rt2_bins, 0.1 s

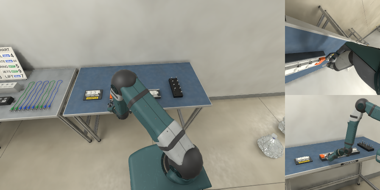R 586 290 940, 99 -2 -16, -8 81 -59, 0, tips 16 37 125, 16 58 125, 7 44 65. Base. Camera 12 158 1713, 60 -12 -79, -19 -98 0

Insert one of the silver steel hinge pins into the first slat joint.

0 129 128 120 130 126 128 255 128 128 128 128 128 128 128 128 128 128 128 128
